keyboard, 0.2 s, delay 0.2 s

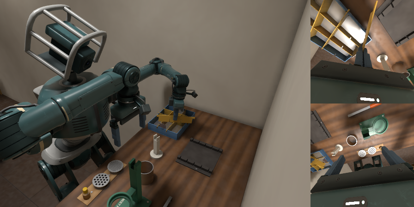R -79 434 538, 0 100 0, -60 0 -80, 110. L 108 614 889, -8 100 0, 1 0 -100, 2. Base. Camera 741, 0 51 86, 100 -1 0

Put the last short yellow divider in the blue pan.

L> a8 r1 w15 e8 j1 x2
